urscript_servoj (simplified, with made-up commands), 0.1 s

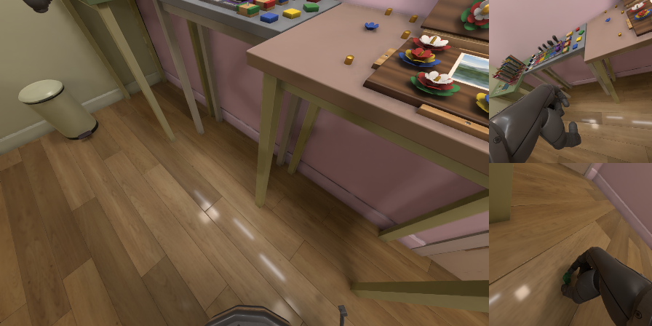R joints 35 13 -104 17 -144 40 1, 159 -375 15, 1 1 -100, -38 -92 -1, 13, tips 15 27 124, 15 66 125, 7 43 71, -10 40 63, -22 40 57. L joints 145 43 -51 108 96 -116 56, 482 182 968, -1 0 -100, -98 20 0, 20, tips 16 -22 107, 17 -71 108, 6 -44 74, -10 -41 66, -21 -39 60. Torso joints 13. Base. Head 3 26. Camera 332 5 1013, 57 5 -82, 4 -100 -2
right: servoj([0.6065, 0.2227, -1.8236, 0.2990, -2.5166, 0.7003, 0.0186])
right: rq_move(222)
right: set_thumb([0.015, 0.027, 0.124])
right: set_index([0.015, 0.066, 0.125])
right: set_middle([0.007, 0.043, 0.071])
right: set_ring([-0.010, 0.040, 0.063])
right: set_little([-0.022, 0.040, 0.057])
left: servoj([2.5280, 0.7570, -0.8977, 1.8921, 1.6689, -2.0171, 0.9693])
left: rq_move(202)
left: set_thumb([0.016, -0.022, 0.107])
left: set_index([0.017, -0.071, 0.108])
left: set_middle([0.006, -0.044, 0.074])
left: set_ring([-0.010, -0.041, 0.066])
left: set_little([-0.021, -0.039, 0.060])
set_torso([0.013])
set_base([0.000, 0.000, 0.0000])
set_head([0.0508, 0.4487])

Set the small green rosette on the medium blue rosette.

right: servoj([0.6131, 0.2397, -1.8276, 0.3286, -2.5232, 0.7033, 0.0287])
right: rq_move(214)
right: set_thumb([0.015, 0.025, 0.124])
right: set_index([0.015, 0.069, 0.125])
right: set_middle([0.006, 0.043, 0.071])
right: set_little([-0.021, 0.040, 0.057])
left: rq_move(201)
left: set_ring([-0.010, -0.041, 0.065])
set_base([0.000, 0.000, -0.0004])
set_head([0.0529, 0.4487])
